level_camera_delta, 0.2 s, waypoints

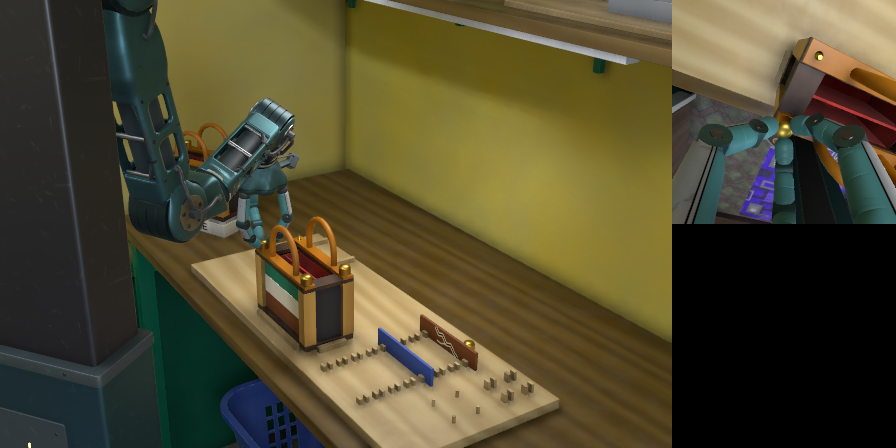R -138 644 1455, 0 100 -1, 40 -1 -92, 14, tips 0 -15 152, 14 8 153, -13 7 152. Base. Camera 813, 0 39 92, 100 1 0

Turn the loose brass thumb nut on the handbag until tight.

R501499501500552500498t500501500i499499500m501500500 B500500500
